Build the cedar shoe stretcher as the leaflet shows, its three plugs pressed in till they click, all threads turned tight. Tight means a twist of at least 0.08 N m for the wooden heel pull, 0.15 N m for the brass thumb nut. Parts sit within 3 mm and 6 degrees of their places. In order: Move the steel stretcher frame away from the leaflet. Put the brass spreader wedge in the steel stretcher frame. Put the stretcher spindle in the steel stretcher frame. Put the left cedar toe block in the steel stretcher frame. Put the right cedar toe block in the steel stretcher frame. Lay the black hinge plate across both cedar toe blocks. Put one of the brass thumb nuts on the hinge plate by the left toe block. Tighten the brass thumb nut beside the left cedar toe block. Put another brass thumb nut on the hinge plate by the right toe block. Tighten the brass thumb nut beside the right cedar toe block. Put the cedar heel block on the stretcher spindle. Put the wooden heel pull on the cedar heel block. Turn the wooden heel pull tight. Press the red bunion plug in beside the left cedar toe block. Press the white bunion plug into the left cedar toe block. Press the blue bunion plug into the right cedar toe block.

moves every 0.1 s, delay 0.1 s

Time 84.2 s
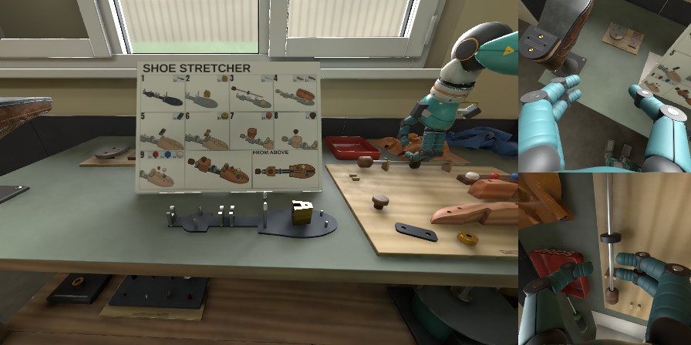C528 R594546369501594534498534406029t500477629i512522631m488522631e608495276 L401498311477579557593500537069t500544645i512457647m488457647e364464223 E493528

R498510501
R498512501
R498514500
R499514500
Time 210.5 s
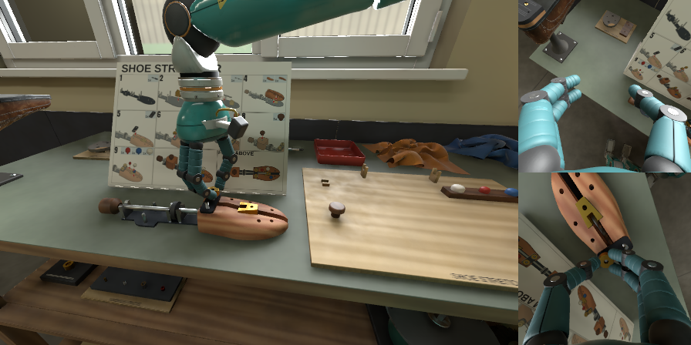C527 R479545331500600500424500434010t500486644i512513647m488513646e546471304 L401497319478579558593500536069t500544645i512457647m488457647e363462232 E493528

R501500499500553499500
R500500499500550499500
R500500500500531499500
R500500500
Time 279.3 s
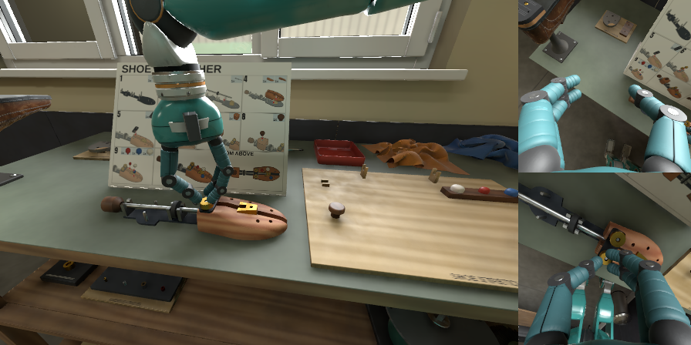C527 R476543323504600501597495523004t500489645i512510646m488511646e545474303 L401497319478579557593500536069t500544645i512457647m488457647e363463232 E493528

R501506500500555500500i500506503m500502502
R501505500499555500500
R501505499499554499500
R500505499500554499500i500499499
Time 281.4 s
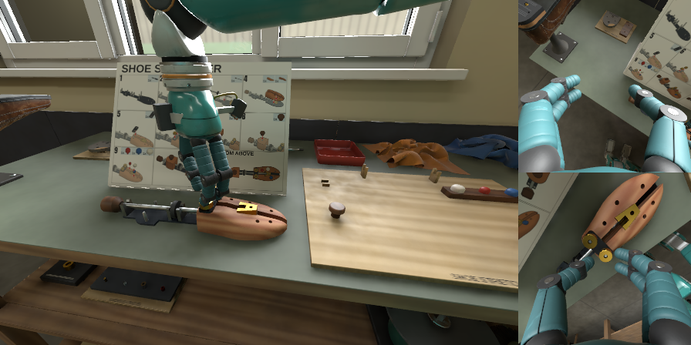C527 R477541323500600500577500437029t500476646i512522647m488523646e548474304 L401497319478579558593500536069t500544645i512457647m488457647e363462232 E493528

R500500499500456500500
R499501499500456501500
R500501500500465501500
R500500500500484500500
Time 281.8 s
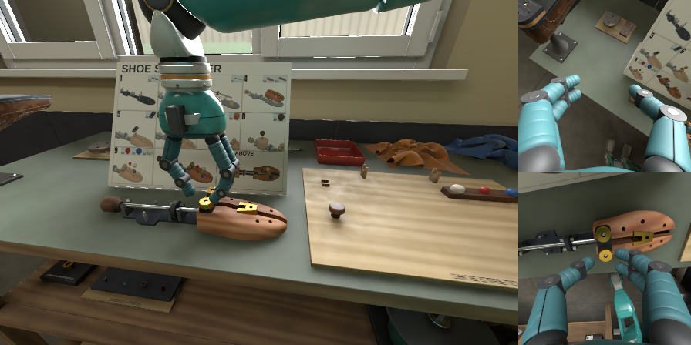C527 R477541323500600500600500493029t500476646i512522647m488523646e548473304 L401497319478579558593500536069t500544645i512457647m488457647e363463232 E493528

hold
hold
hold
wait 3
R500505501
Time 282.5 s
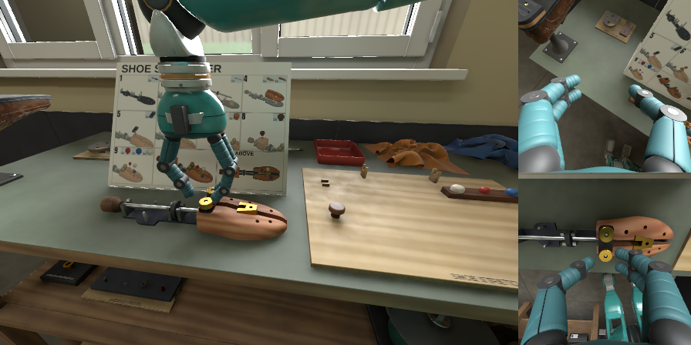C527 R476541323500600500600500496029t500476646i512522647m488523646e548473304 L401497319478579558593500536069t500544645i512457647m488457647e363463232 E493528

R500510501
R500510500
R500508500
R500505500
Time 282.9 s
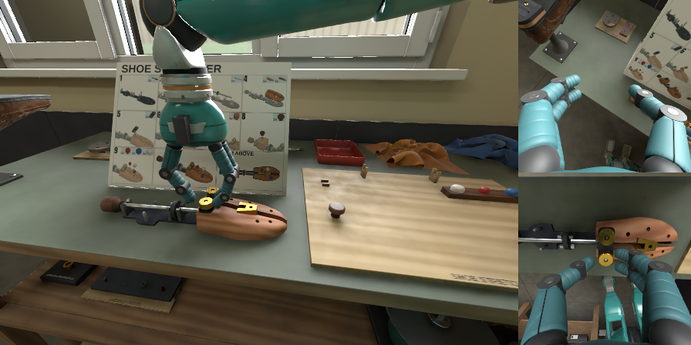C527 R476544323500600500600500496029t500476646i512522647m488523646e548475304 L401497319478579557593500536069t500544645i512457647m488457647e363463232 E493528

hold
hold
Rt500505500i500495500m500495500
hold
Rt500505500i500495500
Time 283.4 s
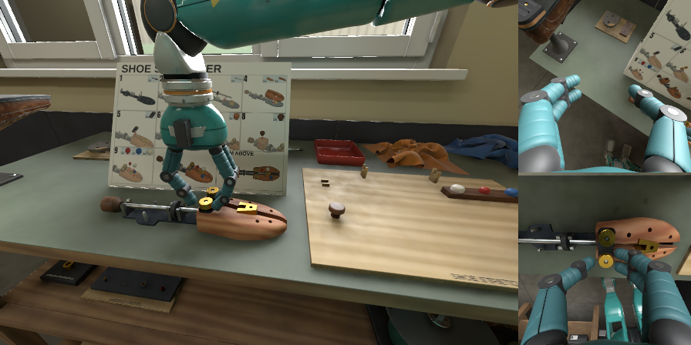C527 R476545323500600500600500496023t500480646i512519647m488520646e547476303 L401497319478579558593500536069t500544645i512457647m488457647e363463232 E493528

Rt500505500i500495500m500495500
Rt500505500i500495500m500495500
Rt500505500i500495500m500495500
Rt500500499i500499500m500498500
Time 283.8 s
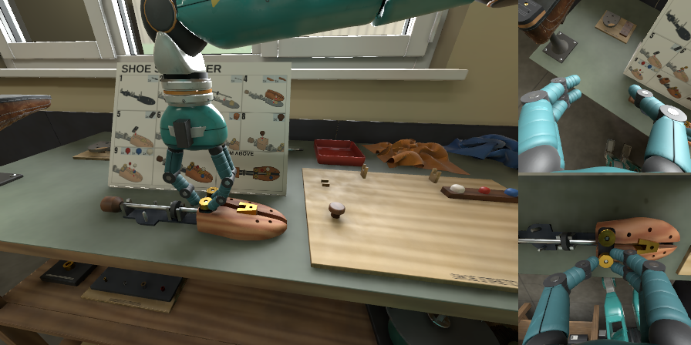C527 R476545323500600500600500496015t500483646i512515647m488516647e547476303 L401497319478579558593500536069t500544645i512457647m488457647e363463232 E493528

Rt500512494i500490496m500491496
Rt500524487i500481491m500482492
Rt500533481i500475487m500475488
R500501500t500531482i500478489m500476488
R500502499m500475488
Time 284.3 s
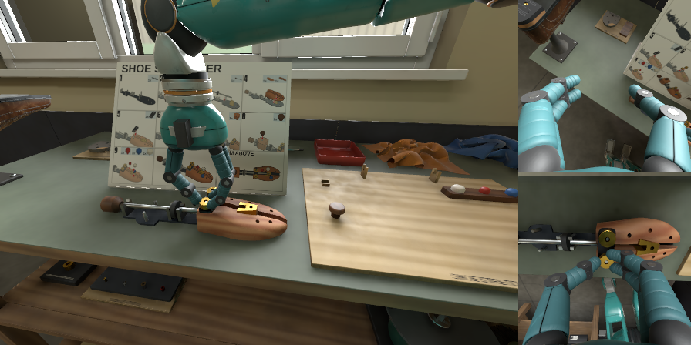C527 R476545323500600500600500496009t500487644i512510645m488515646e548476303 L401497319478579557593500536069t500544645i512457647m488457647e363463232 E493528

R501503499500510500500i500481490m500474487
R501504499499527499500t500524486i500482491
R500505499499540499500t500522487i500482491m500476489
R500505499500544499500
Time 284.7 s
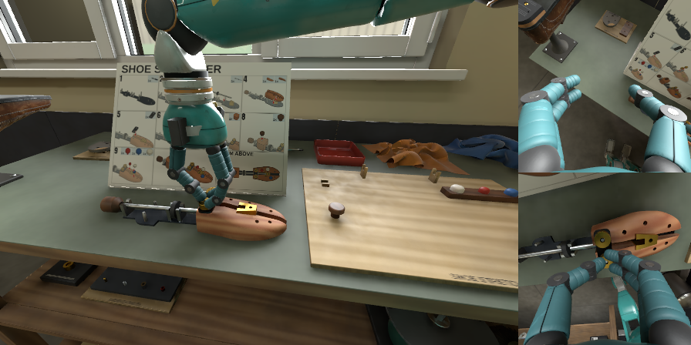C527 R476545324500600500593500462000t500493641i512507644m488514645e547476303 L401497319478579557593500536069t500544645i512457647m488457647e363463232 E493528

R500505499500544499500
R500505499499545500500
R499505499499536500500
R499506499500517500500
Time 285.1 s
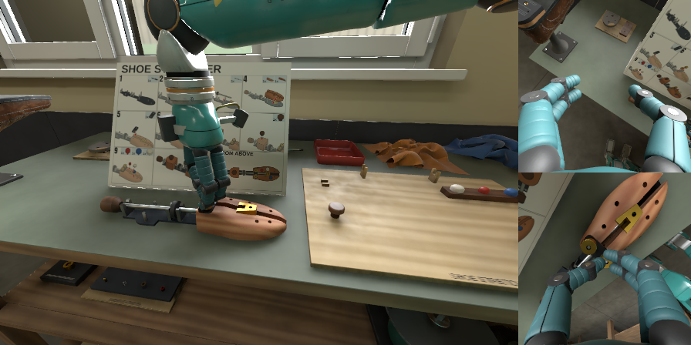C527 R477544324500600500555500416000t500493642i512506645m488514645e548477304 L401497319478579557593500536069t500544645i512457647m488457647e363463232 E493528

hold
hold
R498506499
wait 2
Rt500520488i500486491m500478490
Rt500507497i500497497m500489496
Rt500492502i500510501m500501500
Rt500486504i500515502m500506501
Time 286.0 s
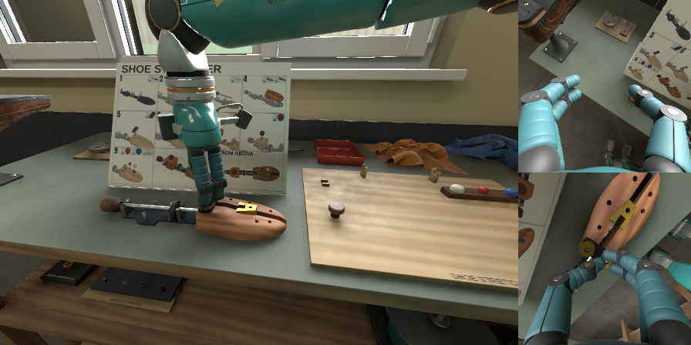C527 R478544319500600500552501415000t500493641i512506644m488515645e549477299 L402497314478579557593500536069t500544645i512457647m488457647e364463226 E493528

Rt500483505i500517503m500506502
Rt500482505i500517503m500506501
Rt500493502i500512502m500503501
Rt500498500i500502500m500501500
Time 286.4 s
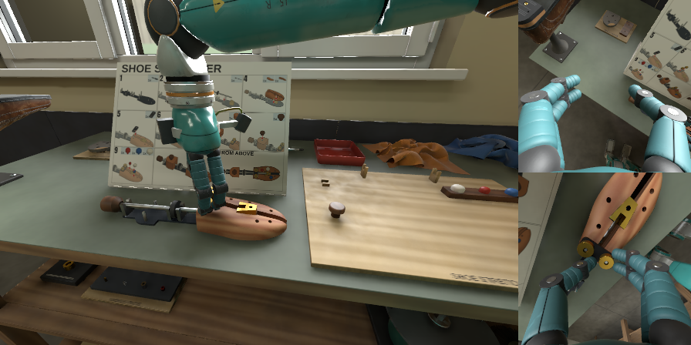C527 R476546324500600500552500414028t500477646i512522647m488521647e548477303 L401497319478579558593500536069t500544645i512457647m488457647e363462232 E493528

Rt500502500i500497500m500499500
hold
Rt500502500i500497500
hold
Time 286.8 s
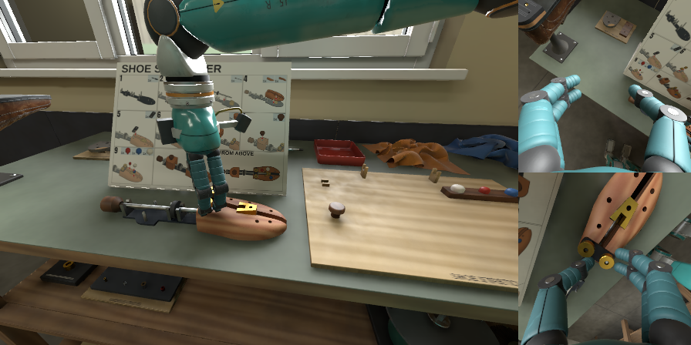C527 R477546324500600500551501414027t500477646i512521647m488521647e548477303 L401497319478579558593500536069t500544645i512457647m488457647e363462232 E493528

hold
R500496500
R500491500t500498500i500502500m500502500
R500485500
R500480500t500497500i500503500m500503500
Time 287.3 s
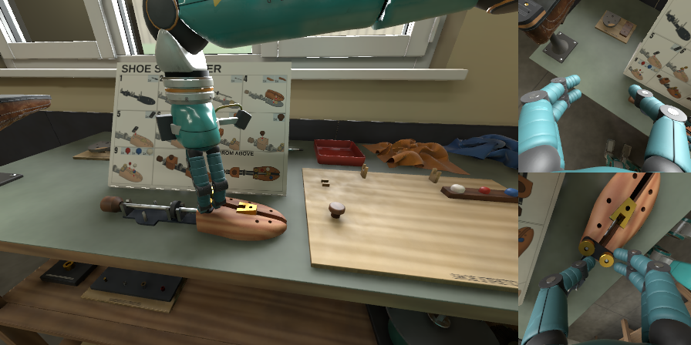C527 R477544324500600500551500414026t500478646i512521647m488521647e548476303 L401497319478579558593500536069t500544645i512457647m488457647e363463232 E493528

R500479500
R500481500i500502500
R500488500
hold
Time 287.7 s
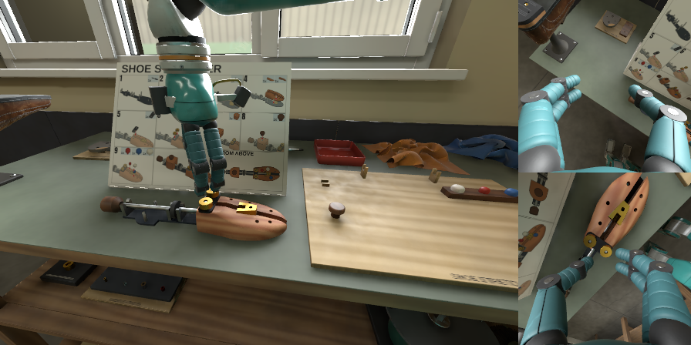C527 R477534324499600501551501414032t500475646i512524647m488524647e549471304 L401497319478579558593500536069t500544645i512457647m488457647e363463232 E493528

R500500500
hold
hold
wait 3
R510493504500499500500t500492500i500507500m500508500
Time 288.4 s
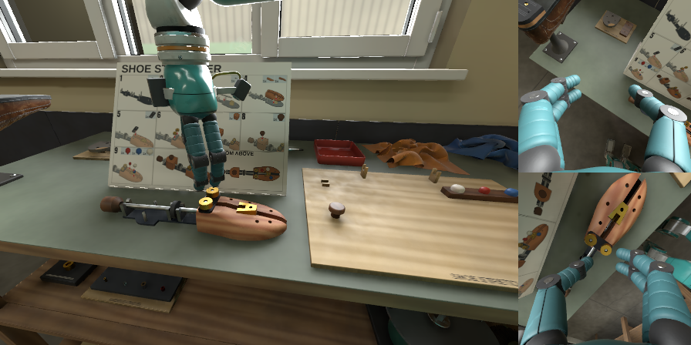C527 R477534324500600500551501414032t500475646i512524647m488524647e549471304 L401497319478579558593500536069t500544645i512457647m488457647e363463232 E493528

R522485509501497500500t500484500i500516500m500516500
R536484515506494503500t500477500i500523500m500523500
R546488517510490506500m500519500
R551491516513489506500t500489499
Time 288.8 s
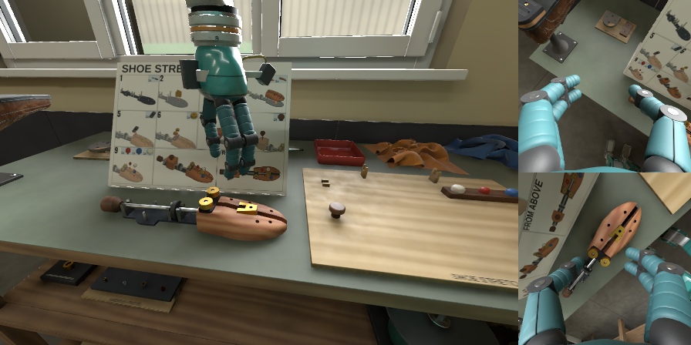C527 R491528329495600508559510420073t500454646i512544647m488544647e566467305 L401497319478579558593500536069t500544645i512457647m488457647e363463232 E493528

R551493514516489505500
R551496511517489503500
R552497508517490501500
R552497506517491499500
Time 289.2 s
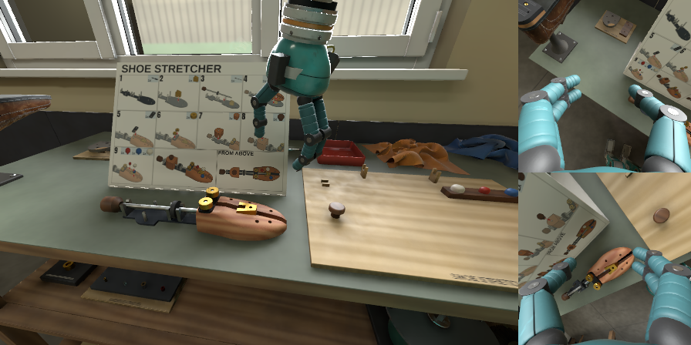C527 R513525335487594531570531436082t500450645i512548647m488549647e593465298 L401497319478579558593500536069t500544645i512457647m488457647e363463232 E493528

R553498504516491496500
R555499501514491493500
R555500499512491491500e542487467
R555500497506491489500e534483468
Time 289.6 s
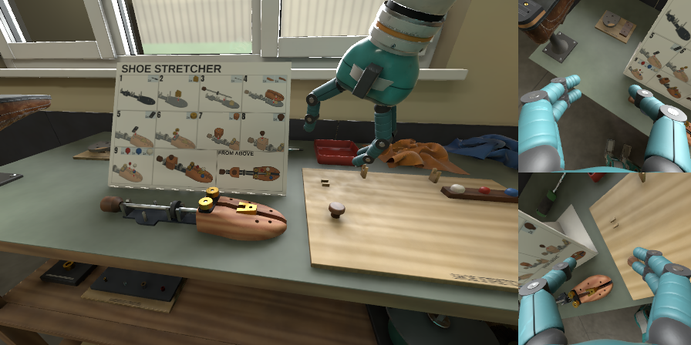C527 R537524336489586550581537454082t500450645i512548647m488549647e613461284 L401497319478579558593500536069t500544645i512457647m488457647e363463232 E493528

R555501494500491487500e528482469
R554501491494491487500
R553501489490490488500
R551502487487490489500
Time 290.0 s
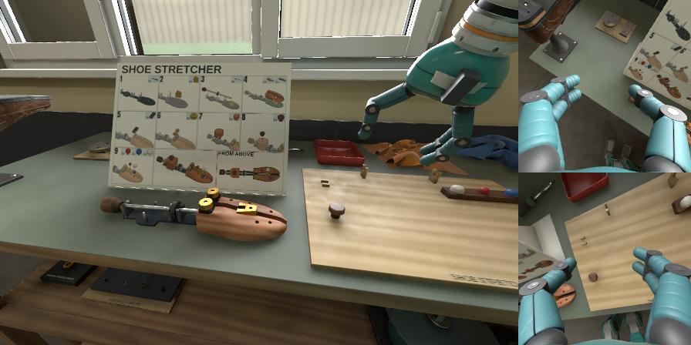C527 R561525332499590543592518465082t500450645i512548647m488549647e624454270 L401498319478579557593500536069t500544645i512457647m488457647e363463232 E493528

R549503485486490491500
R548504482484489493500
R547505479483488495500
R545506477484487498500
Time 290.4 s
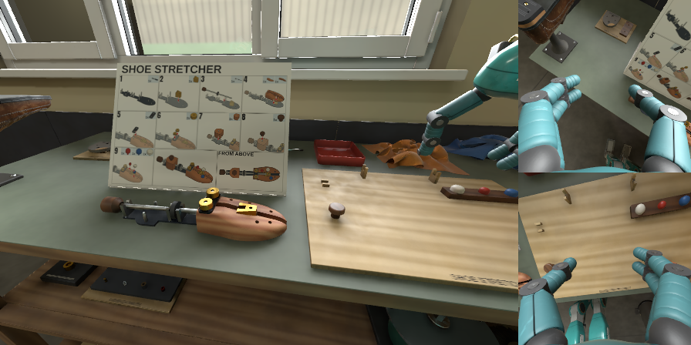C527 R583527323504598522598501479082t500450645i512548647m488549647e630449259 L401497319478579558593500536069t500544645i512457647m488457647e363463232 E493528

R544508475485487500500
R543511471487486501500
R540514470489486501500
R532517473493488501500
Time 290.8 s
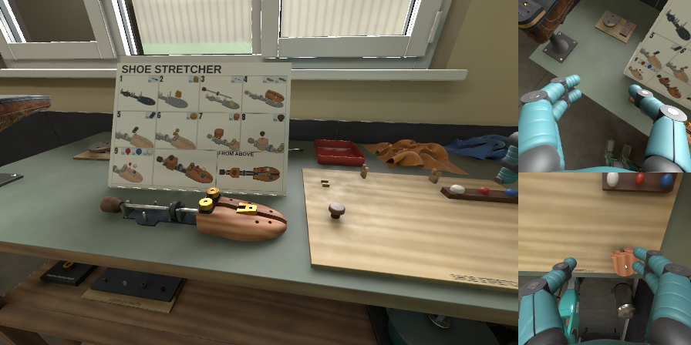C527 R601532311501600503600499499082t500450645i512548647m488549647e634446248 L401497319478579558593500536069t500544645i512457647m488457647e363463231 E493528

R523518479497491501500
R513517487
R506514494
R502509498
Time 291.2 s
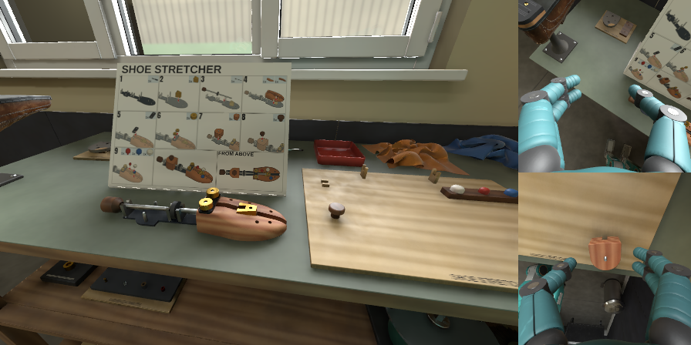C527 R608539304500600500600500507082t500450645i512548647m488549647e635445244 L401497319478579558593500536069t500544645i512457647m488457647e363463232 E493528

hold
hold
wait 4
R499503500500499500500
R499506500
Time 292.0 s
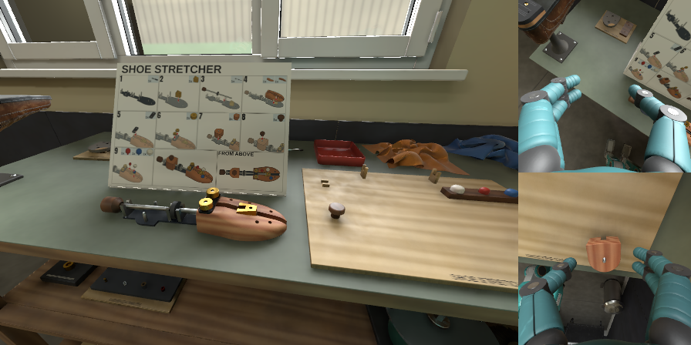C527 R608540304500600500600500507082t500450645i512548647m488549647e635446245 L401497319478579558593500536069t500544645i512457647m488457647e363463232 E493528

R500510501
R500513501
R500515500
R500514500
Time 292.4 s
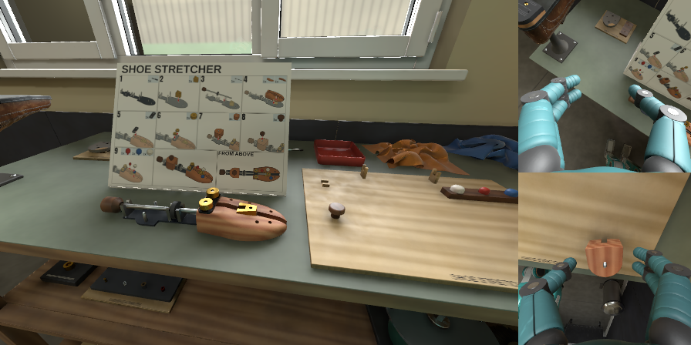C527 R608545304500600500600500508082t500450645i512548647m488549647e635448247 L401497319478579557593500536069t500544645i512457647m488457647e363463232 E493528

R500512500
R500509500
R500506500
R500504500
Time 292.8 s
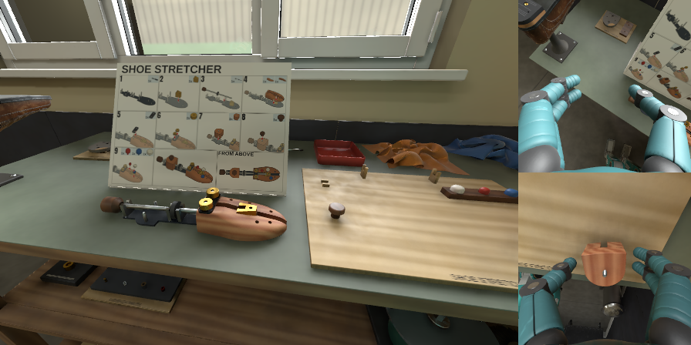C527 R608549304500600500600500508082t500450645i512548647m488549647e635450249 L401497319478579557593500536069t500544645i512457647m488457647e363463232 E493528

hold
hold
Rt500506500i500496500m500497500
Rt500507500m500496500
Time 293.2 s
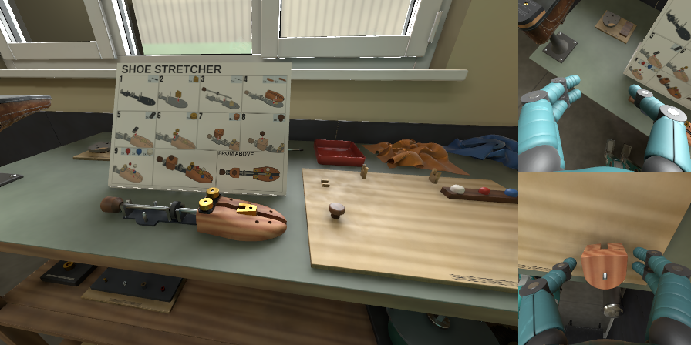C527 R608550304500600500600500508080t500451645i512548647m488549647e635450249 L401497319478579557593500536069t500544645i512457647m488457647e363463232 E493528

Ri500496500
Ri500495500m500496500
Ri500495500m500496500
Rt500504500i500495500m500496500
